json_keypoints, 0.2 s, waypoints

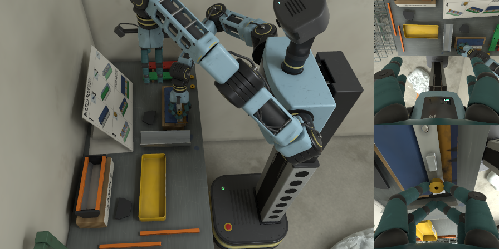R 401 -177 70, 4 25 -97, -99 15 0, 19, tips 18 -18 130, 19 17 131, -19 6 127, -19 -6 127. L 475 17 544, 0 0 -100, 0 -100 0, 112, tips 19 66 131, 19 -66 131, -19 -66 131, -19 66 131. Base. Camera 417 683 1125, -4 -60 -80, -100 5 1
{"right": {"points": [396.5, -206.7, 185.7, 419.9, -179.8, 69.5, 381.6, -174.0, 69.6], "thumb": [18.4, -17.5, 130.4], "index": [18.6, 17.5, 130.7], "middle": [-18.6, 5.6, 126.8], "ring": [-18.6, -6.1, 127.2]}, "left": {"points": [475.1, 16.4, 663.9, 474.9, -49.2, 543.8, 474.9, 82.5, 544.1], "thumb": [18.6, 66.1, 131.0], "index": [18.6, -66.1, 131.0], "middle": [-18.6, -66.1, 131.0], "ring": [-18.6, 66.1, 131.0]}, "base": [0.0, 0.0, 0.000]}

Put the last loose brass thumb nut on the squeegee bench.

{"right": {"points": [405.6, -204.7, 186.0, 400.6, -172.6, 69.8, 379.9, -184.5, 69.9], "thumb": [18.4, -3.9, 125.6], "index": [18.6, -3.2, 121.9], "middle": [-18.6, -1.9, 122.7], "ring": [-18.6, 1.2, 123.1]}, "left": {"points": [475.2, 16.5, 663.9, 474.9, -49.1, 543.8, 474.9, 82.6, 544.1]}, "base": [0.1, -0.1, 0.000]}
